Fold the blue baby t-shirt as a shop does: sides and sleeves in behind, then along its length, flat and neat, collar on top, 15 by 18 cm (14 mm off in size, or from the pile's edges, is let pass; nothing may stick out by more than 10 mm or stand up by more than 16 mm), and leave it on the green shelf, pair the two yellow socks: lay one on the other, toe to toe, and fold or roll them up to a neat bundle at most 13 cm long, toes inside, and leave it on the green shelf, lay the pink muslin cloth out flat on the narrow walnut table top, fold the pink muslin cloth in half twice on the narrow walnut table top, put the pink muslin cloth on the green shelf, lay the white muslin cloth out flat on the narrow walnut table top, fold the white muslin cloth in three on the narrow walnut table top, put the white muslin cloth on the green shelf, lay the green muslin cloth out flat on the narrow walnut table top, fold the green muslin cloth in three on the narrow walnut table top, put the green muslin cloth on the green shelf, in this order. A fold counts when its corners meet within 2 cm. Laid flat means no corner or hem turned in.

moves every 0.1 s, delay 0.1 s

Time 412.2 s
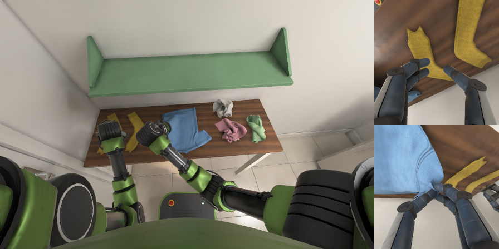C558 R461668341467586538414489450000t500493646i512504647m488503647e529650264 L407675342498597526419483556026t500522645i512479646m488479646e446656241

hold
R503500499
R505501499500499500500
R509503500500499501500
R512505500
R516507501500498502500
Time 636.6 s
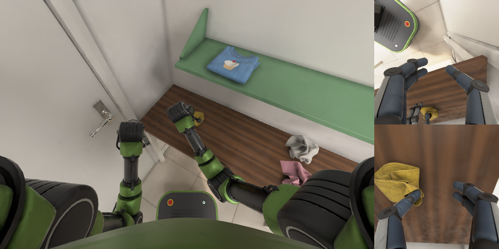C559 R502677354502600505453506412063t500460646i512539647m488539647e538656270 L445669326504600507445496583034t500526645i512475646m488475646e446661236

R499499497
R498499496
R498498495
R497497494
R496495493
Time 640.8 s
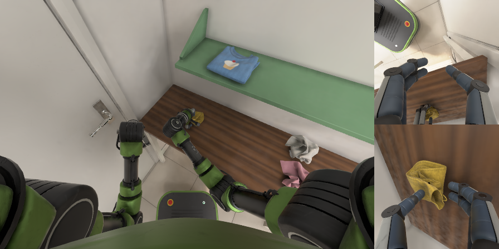C559 R508680364526587543455550426045t500468646i512531647m488531647e540658263 L445669326504600507445496583034t500526645i512475646m488475646e446661236

R501500499
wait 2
R501500501t500505500i500494500m500495500
R502501502
R502502502501500499500t500506500m500495500
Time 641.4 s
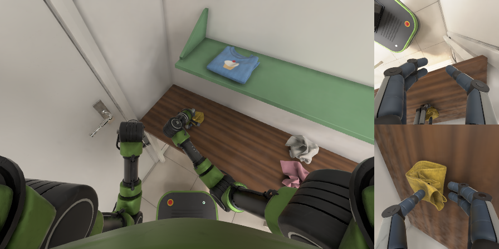C559 R508680365526587543455550426039t500471646i512527647m488528647e540658263 L445669326504600507445496583034t500526645i512475646m488475646e446661236

R502502502t500506500i500494500m500495500
R502502501502500499500t500506500i500494500m500495500
Rt500506500i500494500m500495500
R502501500502500499500t500506500i500494500m500495500
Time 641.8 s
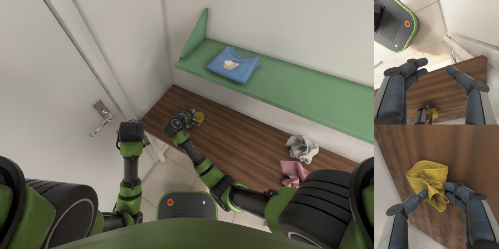C559 R508681365526586544456552426026t500478646i512521647m488522647e540658263 L445669326504600507445496583034t500526645i512475646m488475646e446661236

R502501501t500506500i500494500m500495500
R502502501t500506500i500494500m500495500
R501502502t500506500i500494500m500495500
R501502501t500506500i500494500m500495500
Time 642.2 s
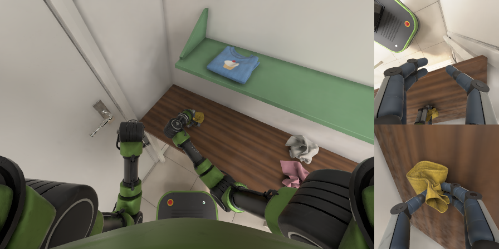C559 R509681366527585545456553427014t500484646i512515647m488517647e541658263 L445669326504600507445496583034t500526645i512475646m488475646e446661236

R501501501t500506500i500494500m500495500
R502501501t500506500i500493500m500494500
R502502501t500507499i500493499m500494499
Rt500507499i500492499m500494500
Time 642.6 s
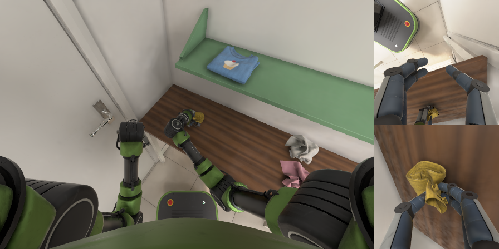C559 R509682367527585545456553427005t500489647i512510648m488512647e541658263 L445669326504600507445496583034t500526645i512475646m488475646e446661236

Rt500503499i500491499m500494500
Ri500496499m500494500
Ri500497498m500492499
Rm500492499
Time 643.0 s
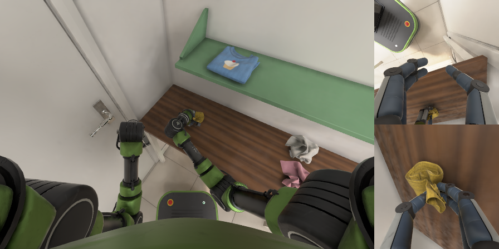C559 R509682367527585545456553427003t500488647i512509648m488508648e541658263 L445669327504600507445496583034t500526645i512475646m488475646e446661236

Rm500492498
Rt500512495i500488496m500491496
Rt500521490i500482492m500486492
Rt500527485i500477489m500481489
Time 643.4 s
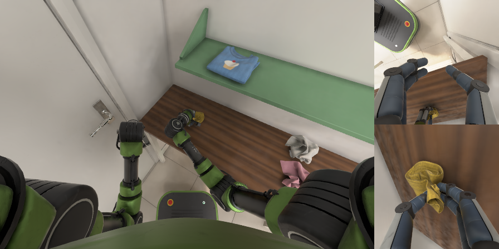C559 R509682367527585545456553427000t500489646i512508648m488505648e541658263 L445669327504600507445496583034t500526645i512475646m488475646e446661236

hold
R500500499
hold
R500499499
R501498499
R501495499
R501494500499500501500
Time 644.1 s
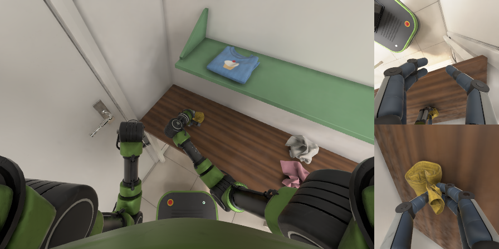C559 R509682367527585545456553427000t500491646i512507648m488505647e541658263 L445669327504600507445496583034t500526645i512475646m488475646e446661236

R501492500498500501500
R501490500498500501500
R501489500498500501500
R500490500498500501500
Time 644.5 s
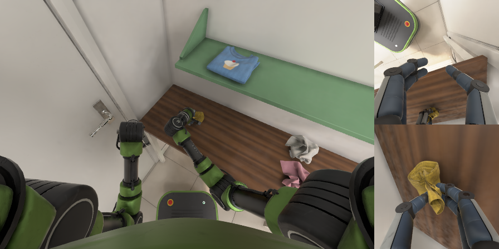C559 R509679367526586544456551426000t500491646i512507648m488505647e540658264 L445669326504600507445496583034t500526645i512475646m488475646e446661236

R500492500498500501500
R501494499
R501496499499500501500
hold
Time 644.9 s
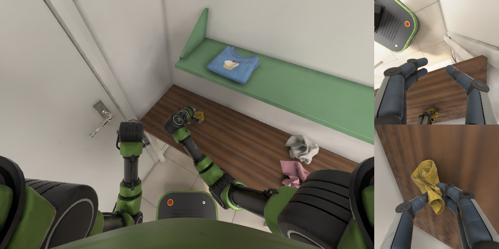C559 R509677367525587542455549425000t500491645i512507648m488505647e540657265 L445669326504600507445496583034t500526645i512475646m488475646e446661236

hold
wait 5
R500498499
R501497499
R501494499499500501500
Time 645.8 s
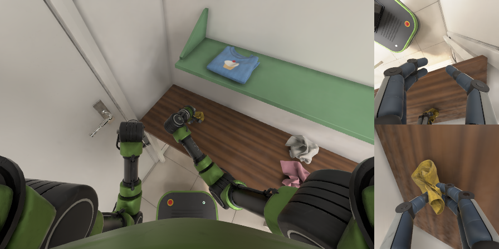C559 R509677367525588542455548425000t500491645i512507648m488505647e540657265 L445669326504600507445496583034t500526645i512475646m488475646e446661236

R501491499498500501500
R500488499497500502500
R500486499497500502500
R500484499496500502500
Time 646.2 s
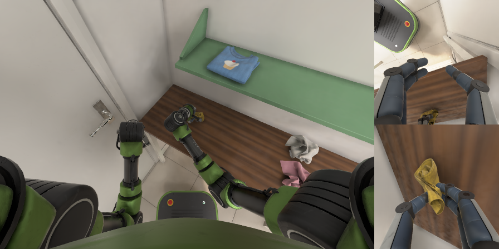C559 R509674367523589539454546424000t500491645i512507648m488505647e539657266 L445669326504600507445496583034t500526645i512475646m488475646e446661236

R500483498496500502500
R499483496495500503500
R498484493495500503500
R496485489495500503500
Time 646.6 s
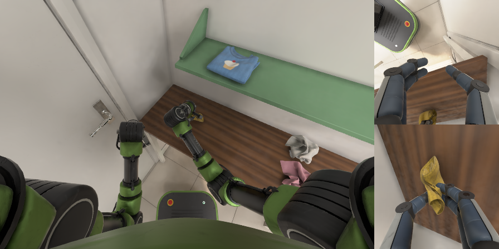C559 R509669366521591535453540421000t500491645i512507648m488506647e538656268 L445669326504600507445496583034t500526645i512475646m488475646e446661236

R495486486496500503500t500524487
R494487485496500503500
R494488485496500502500
R494488485496500502500
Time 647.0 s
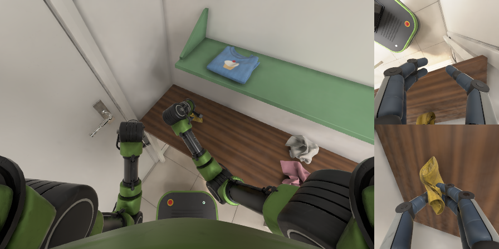C559 R507665362518593531452535420000t500491645i512507648m488506647e537656269 L445669326504600507445496583034t500526645i512475646m488475646e446661236

R494489485496500502500
R494489485496499502500
R494489485
R495490485497499501500
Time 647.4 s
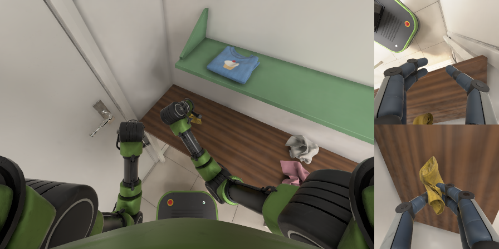C559 R504661356516595527452531418000t500491645i512507648m488506647e536655269 L445669326504600507445496583034t500526645i512475646m488475646e446661236

R495491486
R496493488498500501500
R497494490498500501500
R498495492
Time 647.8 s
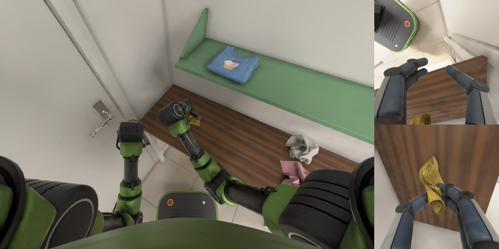C559 R503659353515596525452529417000t500491645i512507648m488506647e535655269 L445669326504600507445496583034t500526645i512475646m488475646e446661236

R498497494
R499498496
hold
hold
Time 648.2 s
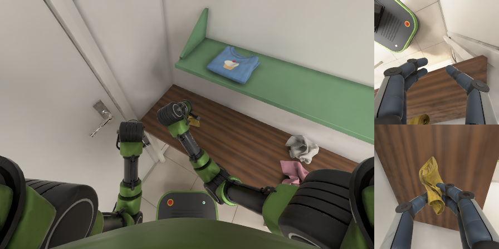C559 R503659352515596524452528417000t500491645i512507648m488506647e534655269 L445669326504600507445496583034t500526645i512475646m488475646e446661236

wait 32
R499498498500499501500
R498496496500499502500
R496493494500499504500
R494491491501499505500
R493489490501500506500
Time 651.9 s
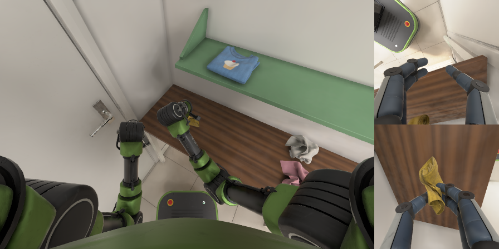C559 R502657351512596524452527417000t500491645i512507648m488506647e534655268 L445669326504600507445496583034t500526645i512475646m488475646e446661236

R493489490501500505500
R494490491501500505500
R495493493
hold
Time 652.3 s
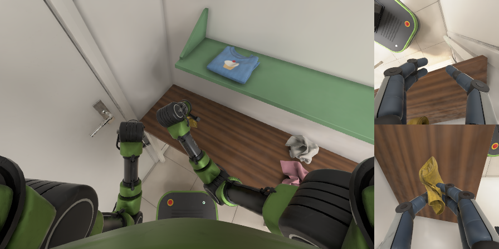C559 R499654348507597525451525417000t500491645i512507648m488506647e534655268 L445669326504600507445496583034t500526645i512475646m488475646e446661236

R499497497
hold
hold
hold
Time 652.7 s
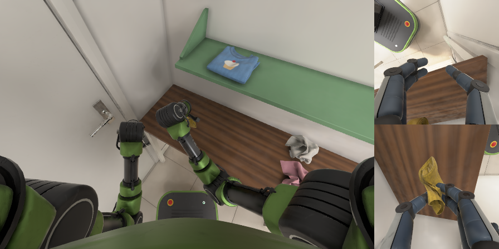C559 R499654347506597525450525417000t500491645i512507648m488506647e534655268 L445669326504600507445496583034t500526645i512475646m488475646e446661236

hold
R501498499 L501498499
R501495499e501495500 L501495499e500495500
R501490499e501490500 L501490499e500490500
R500484499e501484500 L500484499e500484500
R500479499e501479500 L500479499e500479500
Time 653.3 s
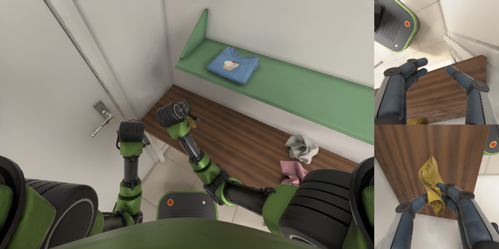C559 R499652347506597525450525417000t500491645i512507648m488506647e534653268 L445667326504600507445496583034t500526645i512475646m488475646e446659236

R500474499e500475500 L500474499e500475501
R501469499e499472501 L501469499e500473503
R501465499e498471502 L501466499e501472505
R501467499e499471502 L501467499e500472503
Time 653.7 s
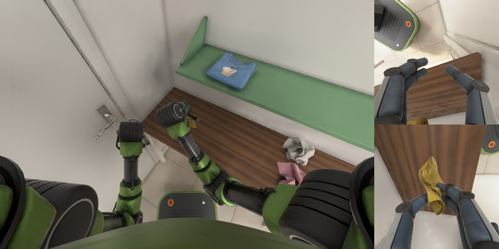C558 R498645352506597525450525417000t500491645i512507648m488506647e533646273 L444660332504600507445496584034t500526645i512475646m488475646e445652241

R501468500e499471501 L501468499e500472503
R501470499e500472500 L500469499e500472502
R501472499e501472500 L500471499e500472501
R501472499e501472500 L500472499e500472500
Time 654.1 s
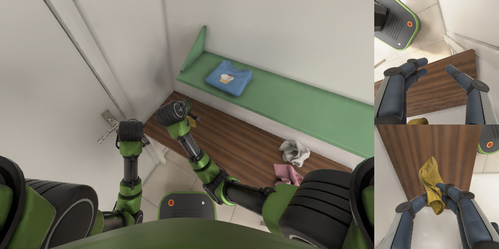C558 R497646349506597525450525417000t500491645i512507648m488506647e531647270 L443661328504600507445496584034t500526645i512475646m488475646e444654238

R500471499e500472500 L501471499e500472501
R500471499e500472500 L501471499e500472501
R500472499e501472500 L501472499e500472500
R501471499e501472500 L501471499e500472501
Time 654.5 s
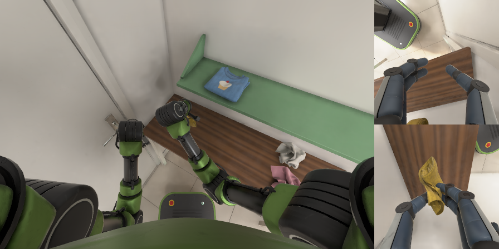C559 R496648349506597525450525417000t500491645i512507648m488506647e530650269 L442663328504600507446496584034t500526645i512475646m488475646e442656239

R501472499e501472500 L501472499e500472500
R501472499e501472500 L501472499e500472500
R501471499e501472500 L500471499e500472501
R501471499e501472500 L500471499e500472501
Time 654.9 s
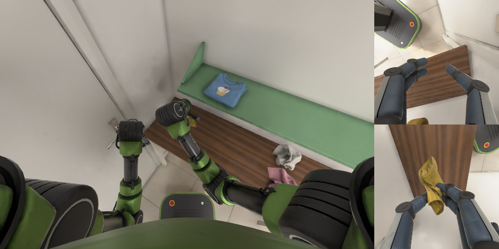C559 R498645346505597525452525416000t500491645i512507648m488506647e534647268 L445660325504600507444496583034t500526645i512475646m488475646e446653235

R501471499e501472500 L500472499e500472500
R500471499e501472500 L501471499e500472501
R500471499e500472500 L501471499e500472501
R500472499e501472500 L501471499e500472501
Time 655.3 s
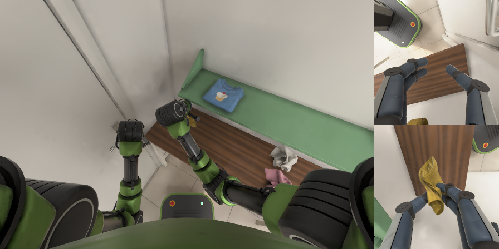C559 R500644346505597525451525416000t500491645i512507648m488506647e535646267 L447659325504600507445496583034t500526645i512475646m488475646e448652235

R501472499e501472500 L501471499e500472500
R501472499e501472499 L501472499e500472500
R501470498e501472500 L501471499e500472501
R501471498e501472500 L501472499e500472500
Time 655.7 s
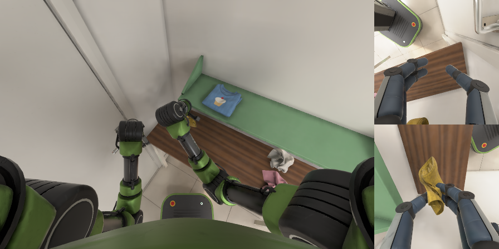C558 R499644351506597525450525417000t500491645i512507648m488506647e533646271 L445659330504600507446496584034t500526645i512475646m488475646e445652240

R501470499e500472500 L501470499e500472501
R501472499e501472500 L500472499e500472500
R501471499e501472500 L500471499e500472500
R501472499e501472500 L500472499e500472500
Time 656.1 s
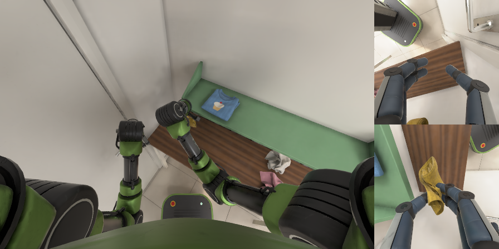C558 R497647350505597525451525417000t500491645i512507648m488506647e532649271 L444662329504600508445496583034t500526645i512475646m488475646e444655240

R500473499e501472499 L501473499e500472499
R500477499e503473498 L501477499e500471496
R501481499e503478497 L501481499e500476496
R501487498e502485498 L501487498e500483497
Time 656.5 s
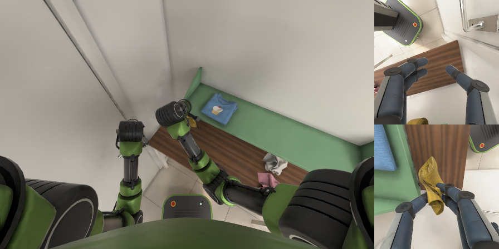C558 R497648348506597525450525417000t500491645i512507648m488506647e531649268 L443663328504600507446496584034t500526645i512475646m488475646e443655237

hold
hold
hold
hold
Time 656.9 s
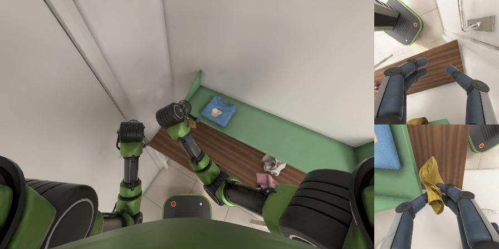C558 R493647350506597525451525417000t500491645i512507648m488506647e529648270 L440662329504600507445496583034t500526645i512475646m488475646e441654238

R499498501500500501500
R498498504
R497498508499500502500
R495498512498500503500
R495498516497500505500
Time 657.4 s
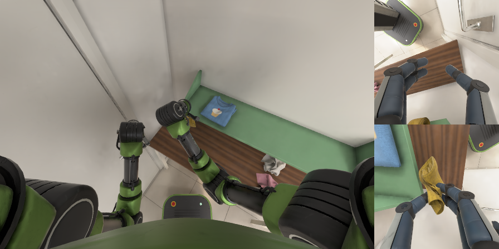C558 R492647352504597524450523416000t500491645i512507648m488506647e528648272 L440662328504600508445496583034t500526645i512475646m488475646e441654238

R495499520497500505500
R498499522496500506500
R500500523495500505500
R503501521494500505500
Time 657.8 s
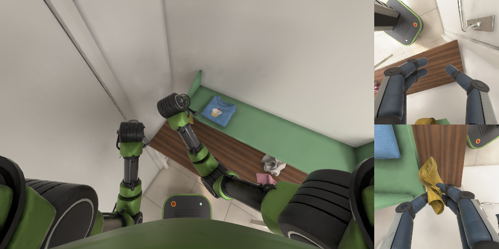C559 R494648359498598519449515416000t500491645i512507648m488506647e530646276 L443663328504600507445496583034t500526645i512475646m488475646e444655237

R504502518495500504500
R504502513496500503500
R504502509497500502500
hold
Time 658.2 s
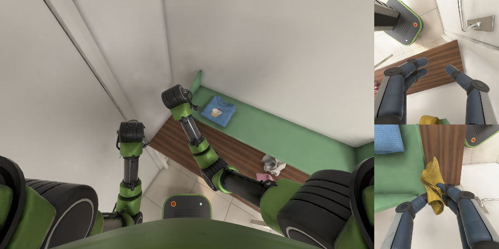C559 R495649363495599514448509415000t500491645i512507648m488506647e529644281 L443663327504600507445496583034t500526645i512475646m488475646e444655236

R502500502
hold
hold
hold
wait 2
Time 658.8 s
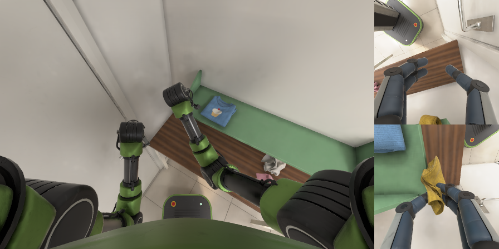C559 R495649364494599514448509415000t500491645i512507648m488506647e530644282 L443663328504600507445496583034t500526645i512475646m488475646e444655237

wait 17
R502499500
R503499501499500501500
R504499503498500502500
R505499506497500502500
R506499508495500503500
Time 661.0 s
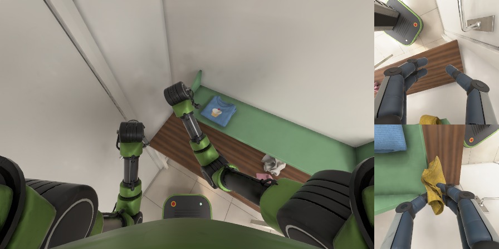C559 R496649365493599512448506415000t500492645i512507648m488506647e530643283 L443663328504600507445496583034t500526645i512475646m488475646e444655237

R508500511494499503500
R509500513493499504500
R510500515493499505500
R510500516493500505500
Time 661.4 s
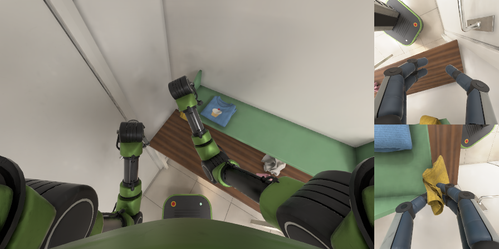C559 R498649369489599505449499414000t500492645i512507648m488506647e531641288 L443663328504600507445496583034t500526645i512475646m488475646e444655237

R511500516493500505500
R511501516493500505500
R511501516493499504500
R511502516494499504500
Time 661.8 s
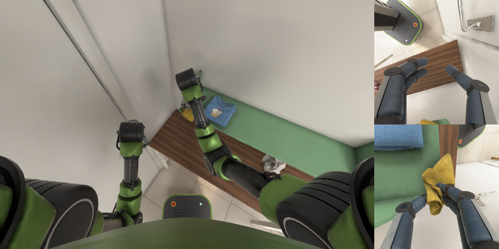C559 R501650374484599497449489414000t500492645i512507648m488506647e532638294 L443663327504600507445496583034t500526645i512475646m488475646e444655236

R511501516494499504500
R511502515494500504500
R511502515494500504500
R511503515494500504500
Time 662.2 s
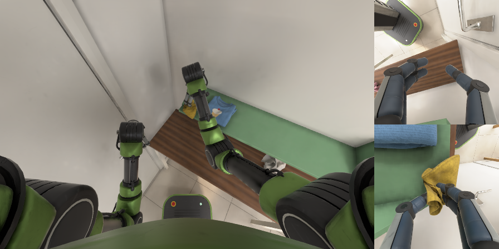C559 R505651380479597489451480415000t500492645i512507648m488506647e534635299 L443663327504600507445496583034t500526645i512475646m488475646e444655236

R511503516494500504500
R511503516494499504500
R511503516494499504500
R511503515494499504500
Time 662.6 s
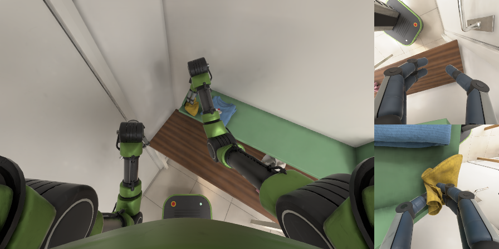C559 R507652384476595483452473417000t500492645i512507648m488506647e536631305 L443663327504600507445496583034t500526645i512475646m488475646e444655236

R511504515494500504500
R511504514495500504500
R510504512495500503500
R508503510496500503500
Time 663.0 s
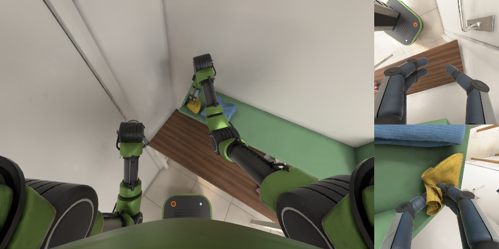C559 R510653389472593476454465418000t500492645i512507648m488506647e538627310 L443663327504600507445496583034t500526645i512475646m488475646e444655236

R507502508497500502500
R505501506498500502500
R504501504
R503501502499500501500
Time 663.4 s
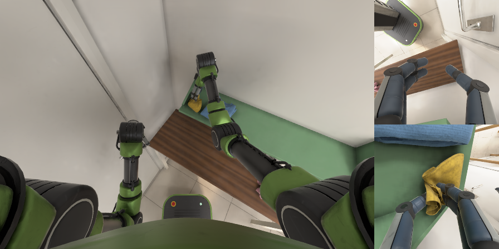C559 R512654391470592473455462420000t500492645i512507648m488506647e539624312 L443663327504600507445496583034t500526645i512475646m488475646e444655236

hold
hold
hold
R501499500501500499500
R502499501
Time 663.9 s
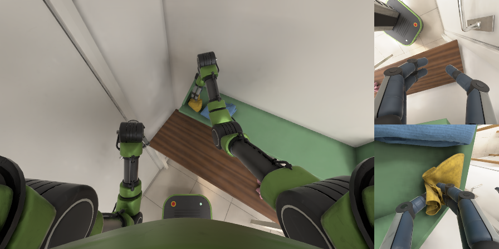C559 R512654392470591473455461420000t500492645i512507648m488506647e539624313 L443663327504600507445496583034t500526645i512475646m488475646e444655236

R503499503503500498500
R505499505504500498500
R506498507505500497500
R507498509506500497500
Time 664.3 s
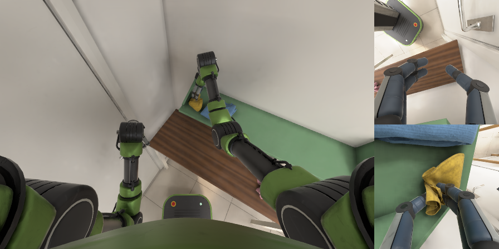C559 R513654393471593475454464419000t500492645i512507648m488506647e539624313 L443663327504600507445496583034t500526645i512475646m488475646e444655236

R507497509507501496500
R507497508508501495500
R506496506510501494500
R504495504513501493500
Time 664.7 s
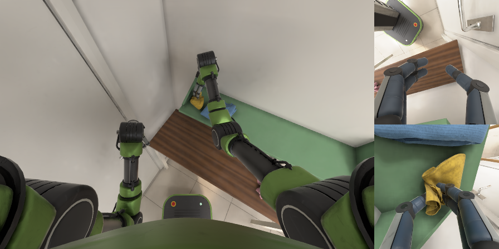C559 R515653397475595482452472417000t500492645i512507648m488506647e539625312 L443663327504600507445496583034t500526645i512475646m488475646e444655236

R503494502514501492500
R502494501515501491500
R502493500515501491500
R501493499515501491500
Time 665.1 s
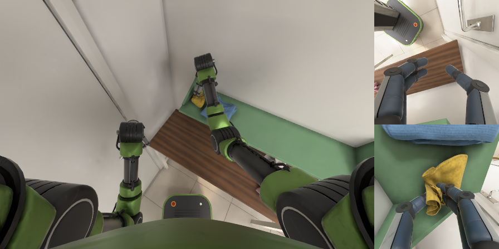C559 R517652398484599497449489414000t500492645i512507648m488506647e537629307 L443663327504600507445496583034t500526645i512475646m488475646e444655236

R501493498515501491500
R500494497515501491500
R500494496514501491500
R498494495514501491500
